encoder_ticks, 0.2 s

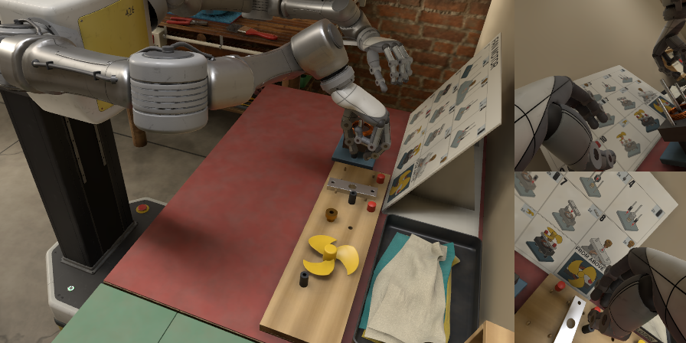R joints 95 37 -88 104 58 -79 92, 689 0 125, 0 -8 -100, 100 0 0, 13, tips 17 37 133, 25 67 134, 7 67 134, -11 43 71. L joints 26 68 -18 102 124 -27 -43, 690 326 119, 45 -58 -69, -54 43 -72, 39, tips 14 -23 134, 25 -79 136, 7 -79 135, -11 -80 132. Torso joints 563. Base. Camera 785 -778 677, -30 72 -63, 92 39 1
3126,2473,1045,3236,2713,1154,3095,13,17,37,133,25,67,134,7,67,134,-11,43,71,2340,2824,1844,3205,3464,1737,1554,39,14,-23,134,25,-79,136,7,-79,135,-11,-80,132,563,0,0,2048

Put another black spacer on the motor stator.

3094,2503,1033,3253,2679,1174,3089,24,15,30,135,25,71,135,7,71,135,-11,43,72,2340,2824,1845,3205,3465,1737,1554,39,14,-23,134,25,-79,136,7,-79,135,-11,-80,132,563,0,0,2048
